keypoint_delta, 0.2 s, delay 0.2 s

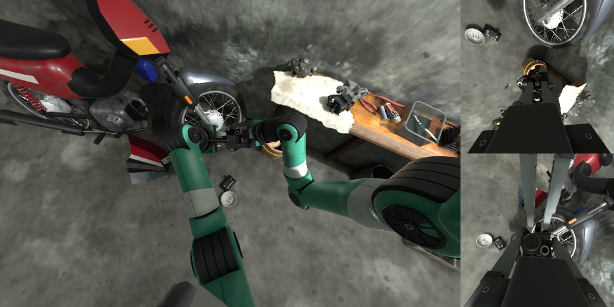R 8 525 271, -62 74 27, -11 -42 90, 61. L -25 501 255, 33 83 45, -8 -45 89, 17. Base. Camera 578, 0 93 36, 100 0 0

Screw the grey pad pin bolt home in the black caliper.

R500498500500496509502504492 L500500500472518489527483513 B500500500
